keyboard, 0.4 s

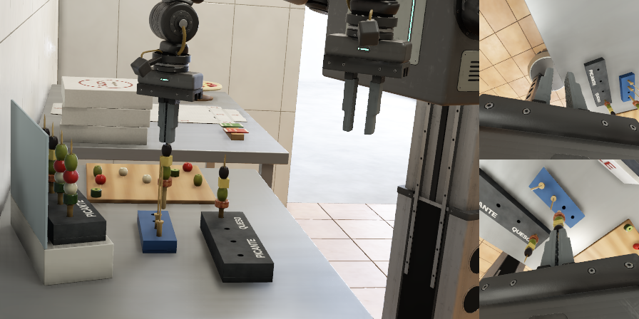R -111 297 1352, 0 100 0, -94 0 34, 2. L 183 191 1038, 0 100 0, -91 0 42, 20. Camera 490, 2 24 97, 100 -7 0

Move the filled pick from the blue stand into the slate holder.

R> d64 f4 s19 q16 x2
